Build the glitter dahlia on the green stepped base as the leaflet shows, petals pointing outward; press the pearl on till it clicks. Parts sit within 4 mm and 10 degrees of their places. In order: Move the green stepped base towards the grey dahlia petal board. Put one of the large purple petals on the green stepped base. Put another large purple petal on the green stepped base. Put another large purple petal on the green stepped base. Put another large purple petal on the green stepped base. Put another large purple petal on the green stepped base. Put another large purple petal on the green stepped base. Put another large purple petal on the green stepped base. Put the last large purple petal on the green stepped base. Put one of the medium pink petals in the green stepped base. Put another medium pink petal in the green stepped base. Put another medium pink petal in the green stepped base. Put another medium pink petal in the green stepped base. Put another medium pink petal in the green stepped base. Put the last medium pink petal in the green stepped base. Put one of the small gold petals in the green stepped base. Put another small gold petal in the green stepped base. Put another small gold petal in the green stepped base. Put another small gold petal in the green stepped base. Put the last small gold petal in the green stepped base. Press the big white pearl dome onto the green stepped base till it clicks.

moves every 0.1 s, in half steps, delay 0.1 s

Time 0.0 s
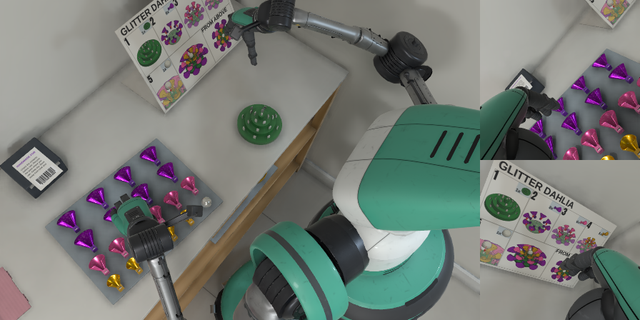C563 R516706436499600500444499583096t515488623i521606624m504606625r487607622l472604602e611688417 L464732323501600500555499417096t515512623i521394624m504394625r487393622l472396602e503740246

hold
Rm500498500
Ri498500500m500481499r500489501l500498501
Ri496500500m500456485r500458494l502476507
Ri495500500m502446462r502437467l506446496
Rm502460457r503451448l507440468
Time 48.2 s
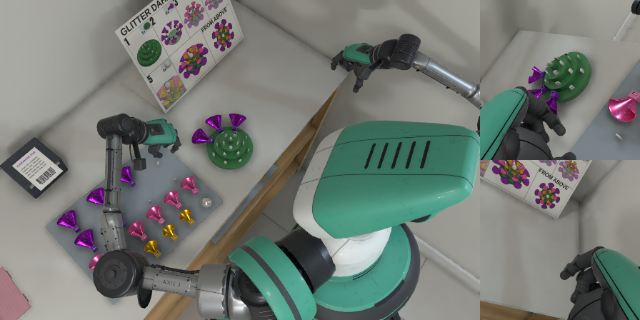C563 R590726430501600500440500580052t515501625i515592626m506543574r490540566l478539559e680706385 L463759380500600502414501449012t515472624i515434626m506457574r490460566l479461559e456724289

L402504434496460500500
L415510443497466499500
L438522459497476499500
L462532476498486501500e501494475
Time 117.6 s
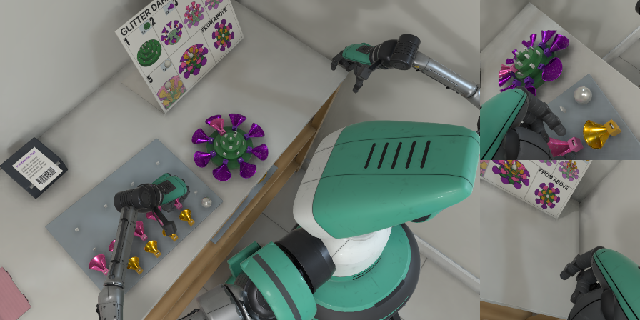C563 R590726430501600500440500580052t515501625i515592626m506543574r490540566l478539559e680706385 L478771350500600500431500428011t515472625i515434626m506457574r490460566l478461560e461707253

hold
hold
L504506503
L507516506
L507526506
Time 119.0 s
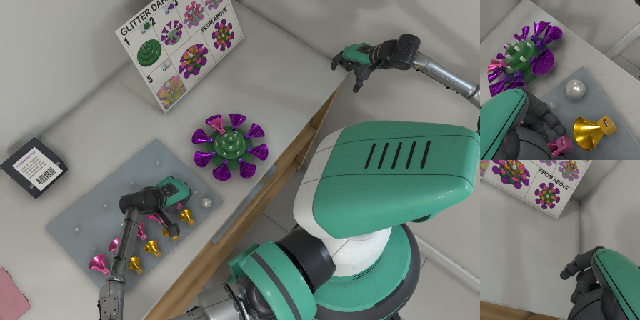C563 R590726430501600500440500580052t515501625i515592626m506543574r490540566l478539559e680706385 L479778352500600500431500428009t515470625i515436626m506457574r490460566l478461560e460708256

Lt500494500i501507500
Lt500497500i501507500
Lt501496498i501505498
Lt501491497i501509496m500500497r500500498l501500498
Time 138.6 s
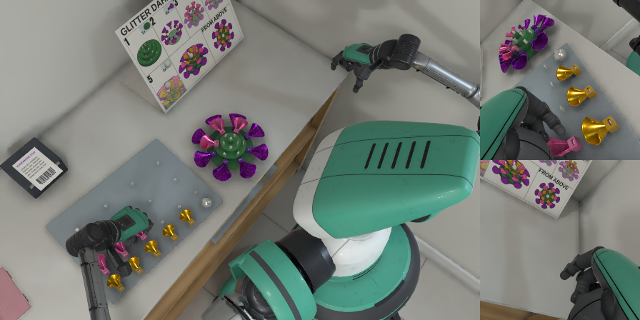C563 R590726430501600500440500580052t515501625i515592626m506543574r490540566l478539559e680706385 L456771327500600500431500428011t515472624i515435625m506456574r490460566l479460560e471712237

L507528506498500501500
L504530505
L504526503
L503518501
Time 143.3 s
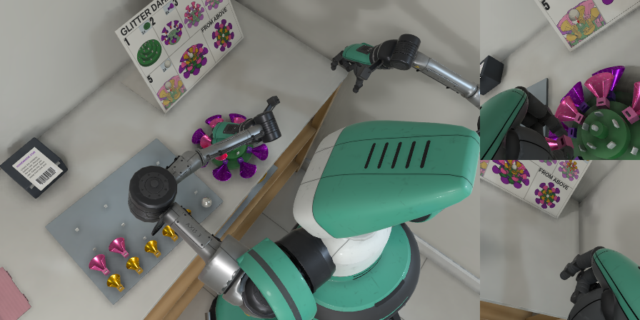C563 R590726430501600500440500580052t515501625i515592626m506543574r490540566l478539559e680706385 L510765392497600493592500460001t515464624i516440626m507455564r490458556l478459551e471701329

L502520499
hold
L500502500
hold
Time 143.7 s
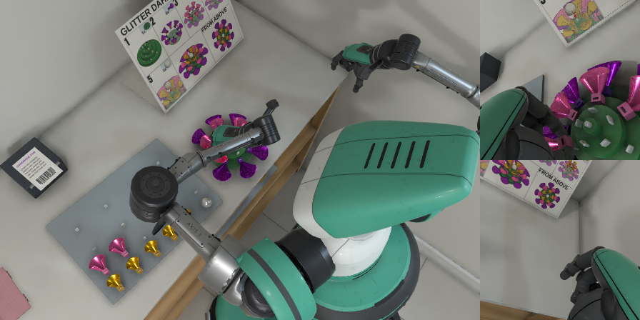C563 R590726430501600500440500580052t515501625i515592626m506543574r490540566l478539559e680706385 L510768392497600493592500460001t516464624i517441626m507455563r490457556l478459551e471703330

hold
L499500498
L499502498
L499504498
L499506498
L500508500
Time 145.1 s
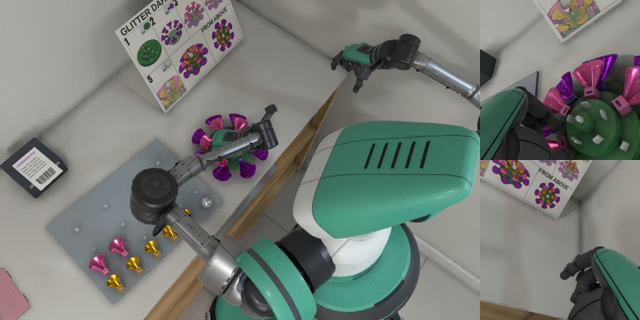C563 R590726430501600500440500580052t515501625i515592626m506543574r490540566l478539559e680706385 L510773392497600494591500460002t516465624i517441625m507455563r490457556l478459551e471705330

hold
Lt501492498i500508497
Lt500497499i500503499
Lt500501500i500499500
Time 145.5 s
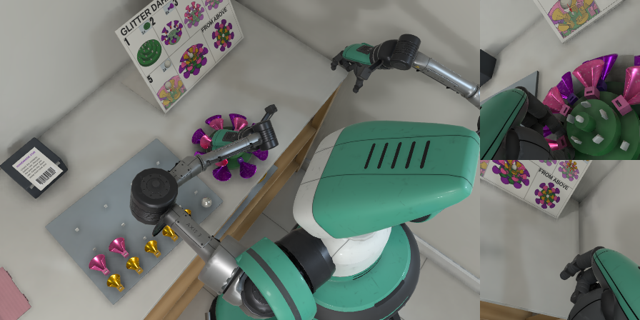C563 R590726430501600500440500580052t515501625i515592626m506543574r490540566l478539559e680706385 L510773392497600495591500460002t516465624i516441625m507455563r490457556l478459551e471705330

Lt500501500i501499500
Lt500502500i500498500
Lt500502500i500497500
Lt500506500i499494500m500500502r500501501l500501501
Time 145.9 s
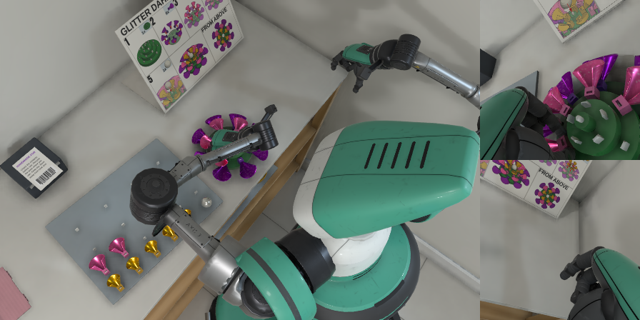C563 R590726430501600500440500580052t515501625i515592626m506543574r490540566l478539559e680706385 L510773392497600494591500460005t516467624i517439625m507455563r490457556l478459551e471705330

Lt500507500i499494500r500503503l501502503
Lt499507500i498494500m500501507r500502506l501502505
Lt499505500m500500506r500501504
L500500500i499497500r500500503
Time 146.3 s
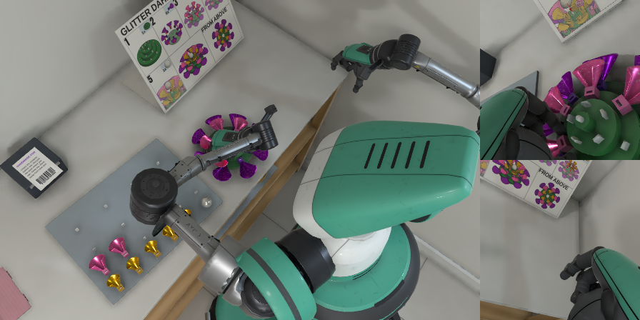C563 R590726430501600500440500580052t515501625i515592626m506543574r490540566l478539559e680706385 L510773391497600494591500460014t515473624i515433625m507456569r490460561l479461556e471705330

L500492500t500499500i500499500m499501506r500500505l500500504
L500482500t500493499i501505499m499501503r500500503l500500503
L500466500t501488498i502510498m500500499r500499499l500499499
L500456500t501489498i502511498m500500497r500500497l501499497e500474496
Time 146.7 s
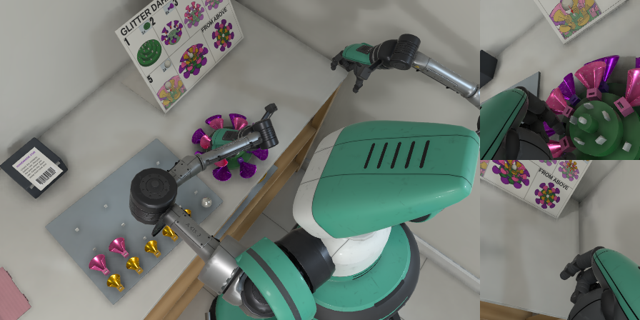C563 R590726431501600500440500580052t515501625i515592626m506543574r490540566l478539559e680706385 L510769391497600494592500460006t515468623i516436624m506456572r490460564l478461558e470704329

L494452496500504500500t500504501i499496501m500500502r500500502l501500501
L484454490500510500500i498494502r500500502
L458464476500526500500m500500502r500500502
L430472460500544500500m500500501r500500501l500500501
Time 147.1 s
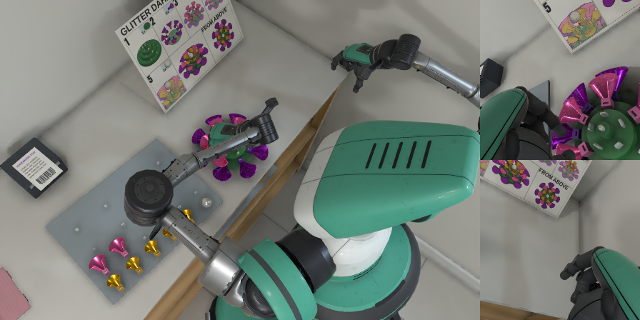C563 R590726431501600500440500580052t515501625i515592626m506543574r490540566l478539559e681706385 L506761389497600495588500452011t515471624i515434625m506457573r490460565l479461559e466699323

L405486441502562499500e428494335
L395494424501572497500r500500501e440506294
L396498412501576497500e469520276
L400498410501576497500e502528275
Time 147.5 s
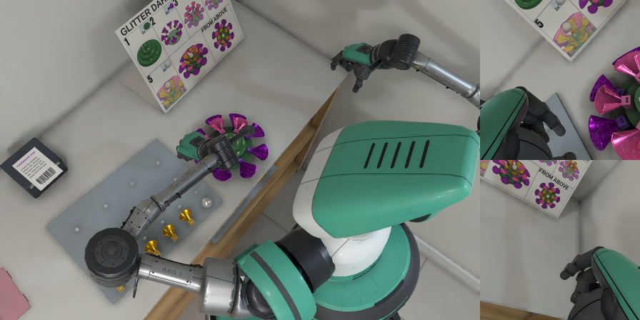C563 R590726430501600500440500580052t515501625i515592626m506543574r490540566l478539559e680707385 L485759375496600497555499417011t515472624i515434625m506457574r490460566l479461559e455700284

L409500411501570497500
L419496413502564499500
L426500414499562498500
L428500410499562498500
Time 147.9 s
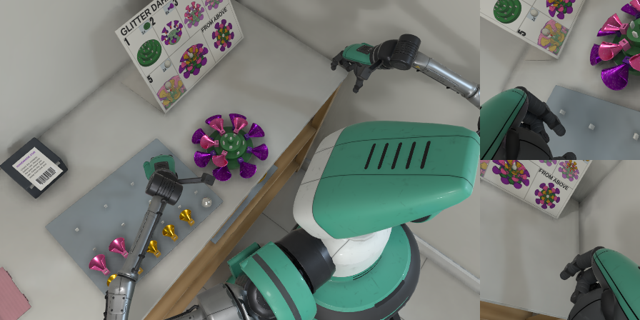C563 R590726430501600500440500580052t515501625i515592626m506543574r490540566l478539559e680706385 L469759357497600499511499401011t515472624i515434625m506457574r490460566l479461559e463708249

L430500405499562498500
L430500394499566498500
L430500381498572496500
L436502375496574497500e526516475
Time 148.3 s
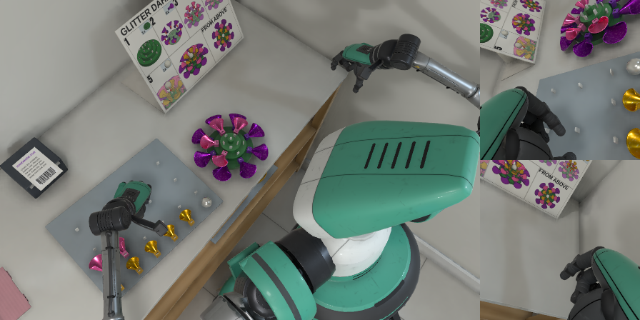C563 R590726430501600500440500580052t515501625i515592626m506543574r490540566l478539559e680706385 L454759336498600501465500406011t515472624i515434625m506457574r490460566l479461559e472712236

L445508384496566497500e514516487
L460518406496552497500e505508496
L476530440495534498500
L488538470495518498500
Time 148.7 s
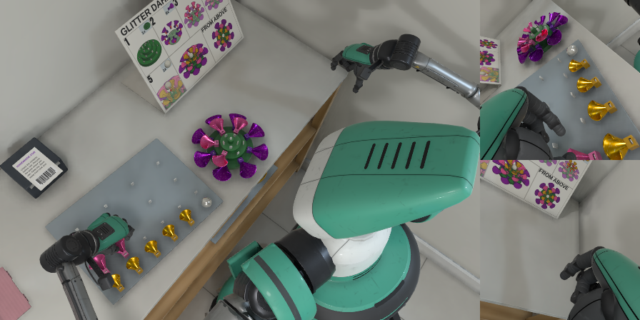C563 R590726430501600500440500580052t515501625i515592626m506543574r490540566l478539559e680706385 L445762317500600501433501425011t515472624i515434625m506457574r490460566l479461559e475715233

L497540488
L500536496
L500528500
L500520500
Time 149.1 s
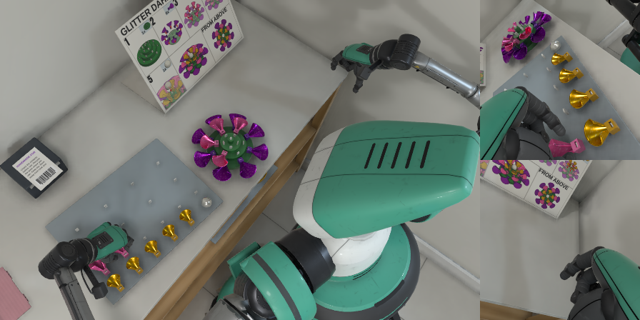C563 R590726430501600500440500580052t515501625i515592626m506543574r490540566l478539559e680706385 L445769316500600500431500428011t515472624i515434625m506457574r490460566l479461559e474714234

hold
hold
hold
L502508504501500502500
L505518506
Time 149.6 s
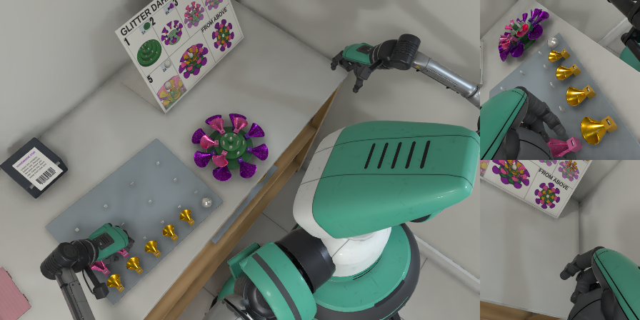C563 R590726430501600500440500580052t515501625i515592626m506543574r490540566l478539559e680706385 L445771316500600500431500428011t515472624i515434625m506457574r490460566l479461559e474714234

L505528506500502500500
L504530505
L504526503
L501518502
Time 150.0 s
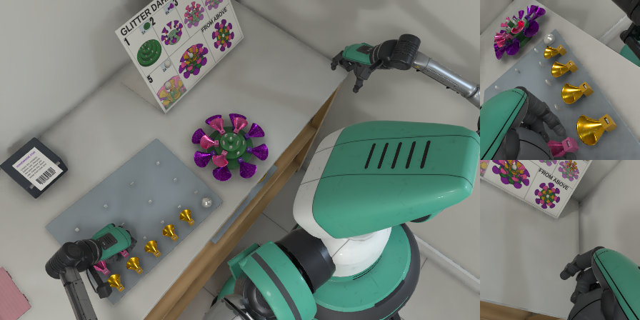C563 R590726430501600500440500580052t515501625i515592626m506543574r490540566l478539559e680706385 L446776317500600500430500428011t515472624i515434625m506457574r490460566l479461559e473714235

L500510500
hold
hold
hold
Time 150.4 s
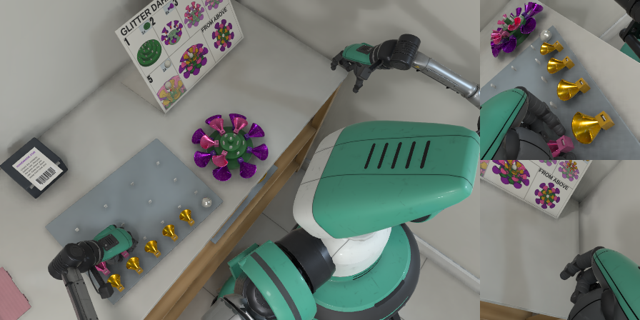C563 R590726430501600500440500580052t515501625i515592626m506543574r490540566l478539559e680706385 L446778317500600500431500428011t515472624i515434625m506457574r490460566l479461559e473714235

Lt500495500i501505500
hold
Li501505500
Lt500496500i500505500
Lt500496500i500505500
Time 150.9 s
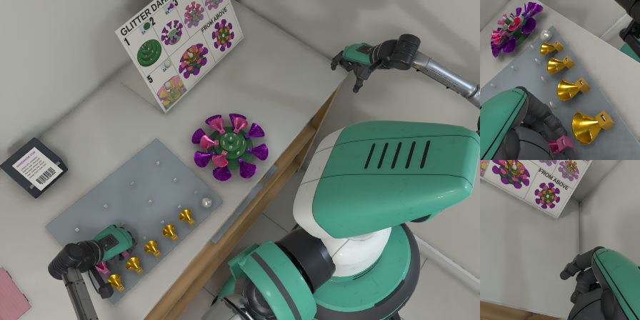C563 R590726430501600500440500580052t515501625i515592626m506543574r490540566l478539559e680706385 L446778317500600500430500428004t515467624i516440626m506457574r490460566l479461559e473714235

Lt499500500i500501500
Lt500496498i501505498r500500499
Lt501492497i502509496m500500497r500500497l500500498
Lt501489497i501511496
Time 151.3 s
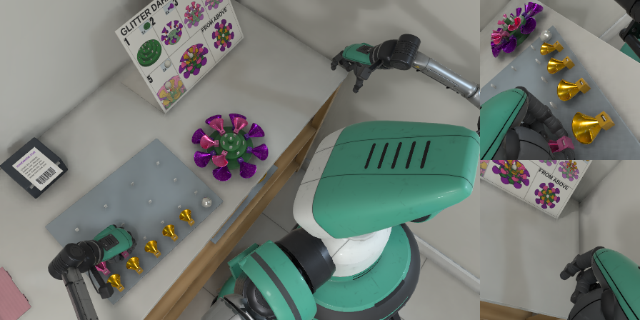C563 R590726430501600500440500580052t515501625i515592626m506543574r490540566l478539559e680706385 L446778317500600500431500428002t515466624i516441625m506457573r490460565l479461559e473714235

Lm500500497r500500497l501500497
L500494500t501490497i501510497m500500497r500500497
L500482500m500500497r500500497l501499498
L500464500m500500497r500500497l500500498
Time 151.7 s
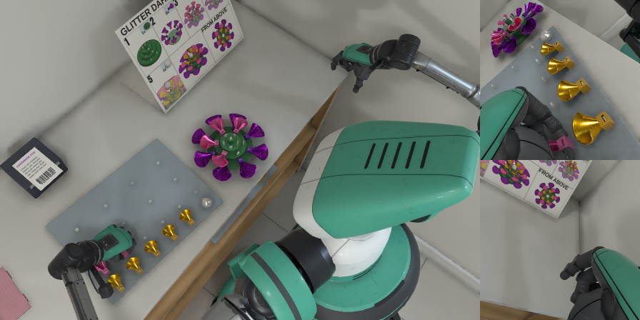C563 R590726430501600500440500580052t515501625i515592626m506543574r490540566l478539559e680706385 L446777317500600500430500428001t515465624i516441625m506456569r490460561l479460556e473714235

L500448500
L503438501500502500500i502511496m500500497r500499497l500500498
L507434506500506500500
L521440521500516500500m500500497r500499498l500499498
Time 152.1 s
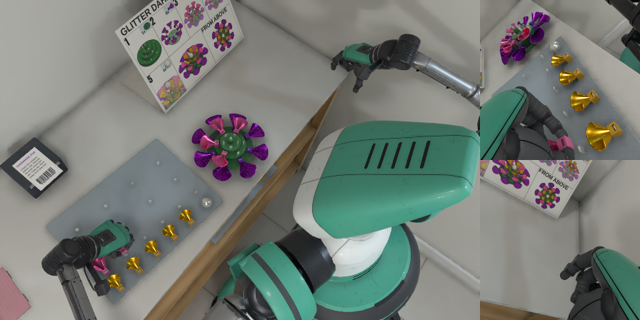C563 R590726430501600500440500580052t515501625i515592626m506543574r490540566l478539559e680706385 L446765317499600500429500429002t515466624i516442625m506456566r490459558l479460553e473713234

L540454543500532500500
L560472566501550502500i501510497m500499498r499499499l500499499
L575488584501564502500
L584498593502570499500
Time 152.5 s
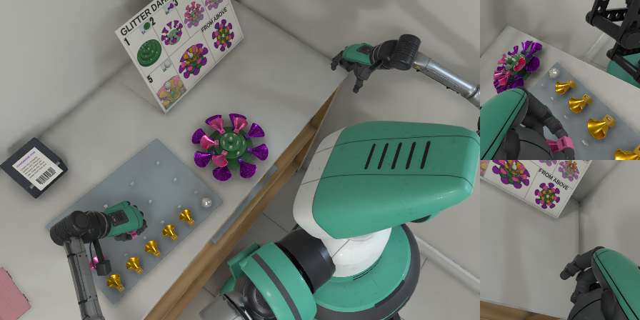C563 R590726430501600500440500580052t515501625i515592626m506543574r490540566l478539559e680706385 L458758330498600501410499456002t515466624i516442625m507455564r490458557l478459552e465709245

L588500596502572499500m500500499r500499499l500499499e443462618
L590500597503574501500e454458631
L588498597503574501500e467458644
L590500597502574499500e482468657
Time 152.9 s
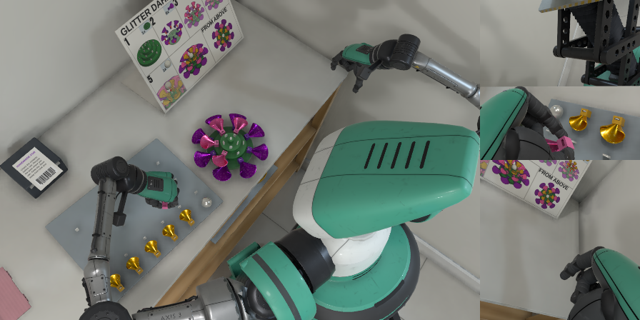C563 R590726430501600500440500580052t515501625i515592626m506543574r490540566l478539559e680706385 L476758349499600502400499507002t515466624i516442625m507455563r490458556l478458551e456701272

L590498597504574498500e499478660
L589500595502574499500e517486660
L588498597502574499500e535494663
L588500597502574499500e555496658
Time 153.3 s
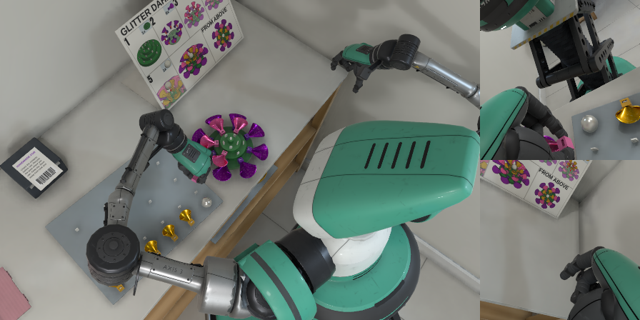C563 R590726430501600500440500580052t515501625i515592626m506543574r490540566l478539559e680706385 L495758369502600503418500557002t515466624i516442625m507455563r490458556l478458551e459698306

L590500597504574498500e573500649
L590498597504574498500e592504642
L589500595502574499500e610512634
L582502589503568501500e619512614
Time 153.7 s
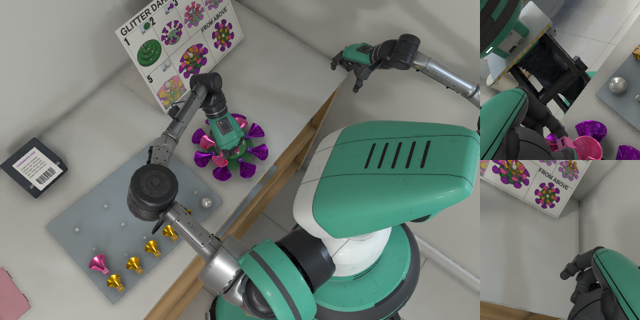C563 R590726430501600500440500580052t515501625i515592626m506543574r490540566l478539559e680706385 L513758389505600502458500591002t515466624i516442625m507455563r490458556l478458551e477699336

L570506577503558501500
L550516554503542501500e586530559
L528524531503524501500e550536531
L509530514503510501500e519534513
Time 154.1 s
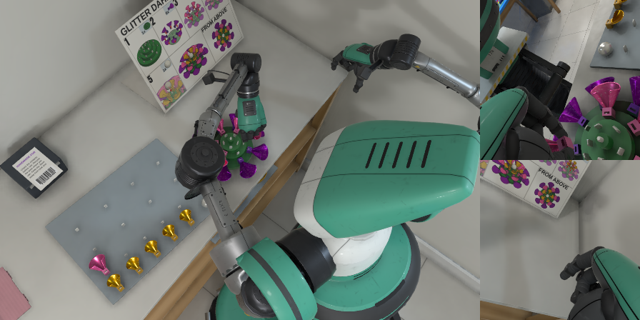C563 R590726431501600500440500580052t515501625i515592626m506543574r490540566l478539559e680706385 L525761401507600501489500599002t515466624i516442625m507455563r490458556l478458551e496705349

L500530504e504528505
L498528501501500502500
L498518501
L500510500
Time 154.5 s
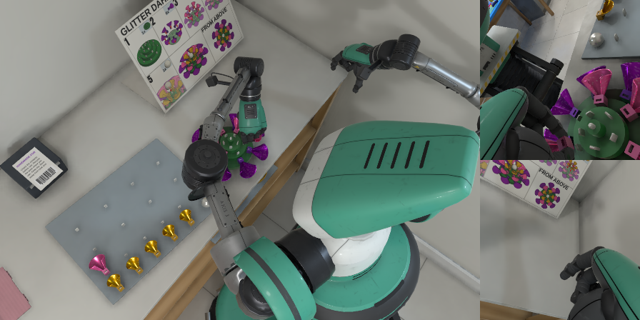C563 R590726431501600500440500580052t515501625i515592626m506543574r490540566l478539559e680706385 L525767402506600501490500600002t515466624i516442625m507455563r490458556l478458551e497709350

hold
L499502498
hold
hold
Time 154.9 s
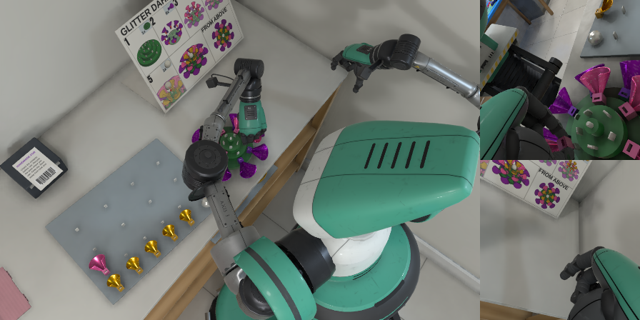C563 R590726431501600500440500580052t515501625i515592626m506543574r490540566l478539559e680706385 L525768402506600501490499600002t515466624i516442625m507455563r490458556l478458551e496709350

hold
L500500500497498504500
L500502500496498506500
L501504502496498506500
L501504502
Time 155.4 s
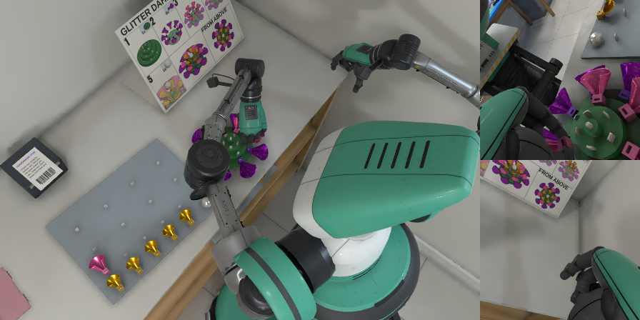C563 R590726431501600500440500580052t515501625i515592626m506543574r490540566l478539559e680706385 L525768402503600499489501599002t515466624i516442625m507455563r490458556l478458551e498710351

L500506500
L499510498
L499512498
L500514500
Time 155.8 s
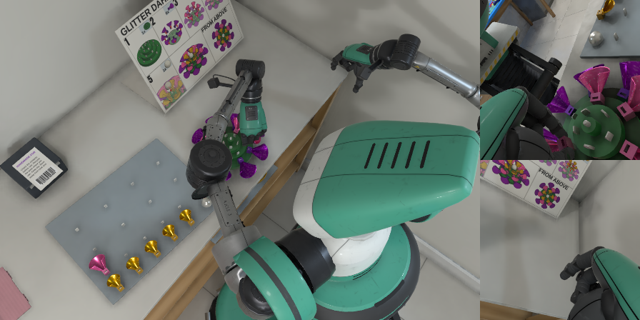C563 R590726430501600500440500580052t515501625i515592626m506543574r490540566l478539559e680706385 L525770402502600499489501599002t515466624i516442625m507455563r490458556l478458551e499711351

L500514500
L500514500
L500510500
hold
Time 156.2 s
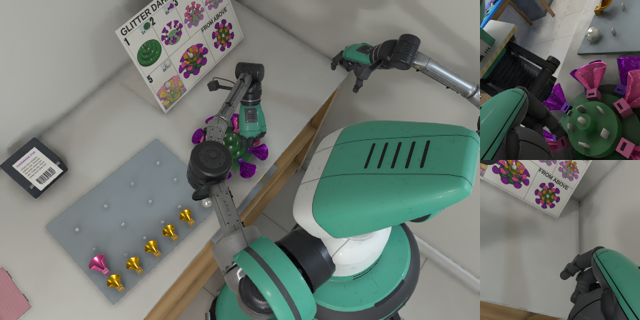C563 R590726431501600500440500580052t515501625i515592626m506543574r490540566l478539559e680706385 L525773402502600499489501599002t515466624i516442625m507455563r490458556l478458551e499712351

hold
Lt500492498i501508498
Lt500497499i500503499
Lt500501500i500499500
Lt500501500i500499500
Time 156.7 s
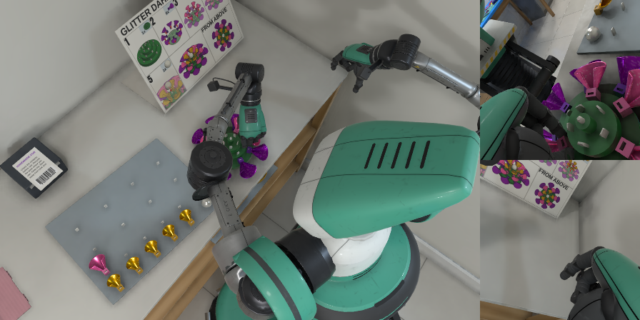C563 R590726430501600500440500580052t515501625i515592626m506543574r490540566l478539559e680706385 L525773402502600499489501599004t515467624i516441626m507455563r490458556l478458551e499712351

Lt500502500i500498500
Lt500502500i499497500
Lt500505500i499493500m500500502r500501501l500501501
Lt500504500i499492500r500503503l500500503
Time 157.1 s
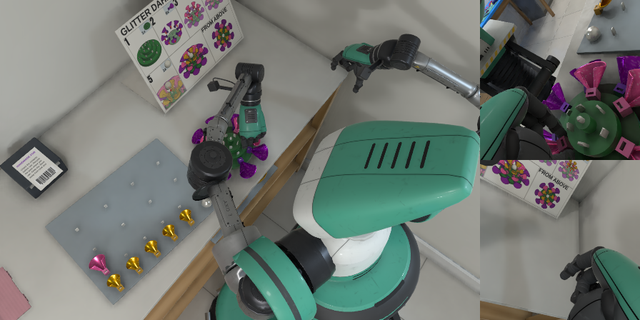C563 R590726430501600500440500580052t515501625i515592626m506543574r490540566l478539559e680706385 L525773402502600499489501599007t515470624i515439625m507455563r490458556l478458551e499712351

Lt500504500i499493500m500501507r500502506l500501504
Li499495500m500501504l501503504
L500498500i500497500m500502505r500500503l501502504
L500490500i500500501m500500506r500500505l501501504
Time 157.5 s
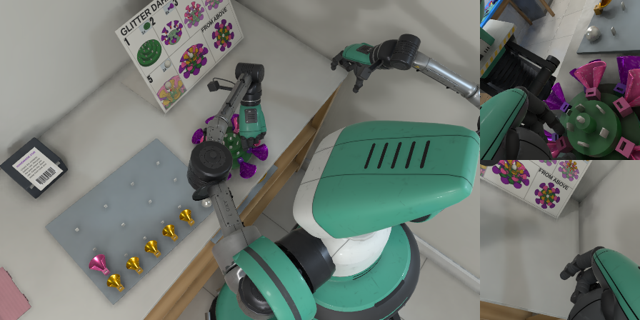C563 R590726430501600500440500580052t515501625i515592626m506543574r490540566l478539559e680706385 L525773402502600499489501599014t515473624i515431625m507457569r490460562l478461556e499712351

L500480500t501496500i501503500r500500504
L499468498t501492498i501509498m500499501r500499500l501500500
L499458498t500500501i500502499m499500501r500500501l500500501e495474498
L497452493500496500500t500503501r500500501e488466494
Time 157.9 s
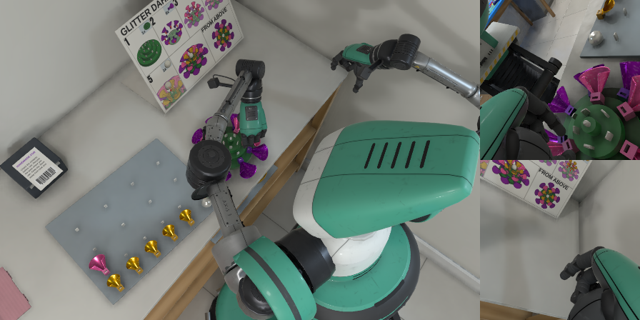C563 R590726431501600500440500580052t515501625i515592626m506543574r490540566l478539559e680706385 L525767402502600499489501599006t516468623i516437624m507457573r490460565l479461559e498709351

L490454487500492500500i499497501e476466487
L469462468500478500500t500501500e442474468
L449476444500464500500e409482444
L427486422500450500500e384488414
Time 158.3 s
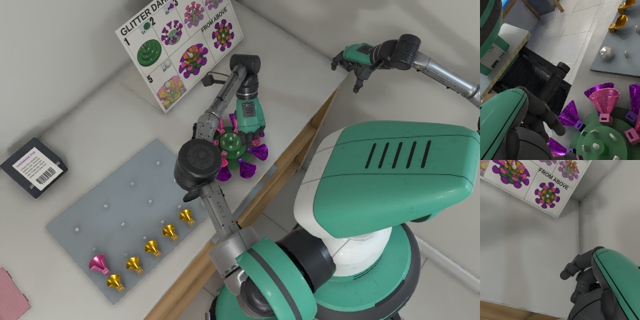C563 R590726431501600500440500580052t515501625i515592626m506543574r490540566l478539559e681706385 L519759396502600500475500597012t515472624i515434625m506457574r490460566l478461560e487703344

L415494405500440500500e376496388
L410498399499434498500e384498367
L407498398499432498500e401502357
L407498398497432499500e422502349
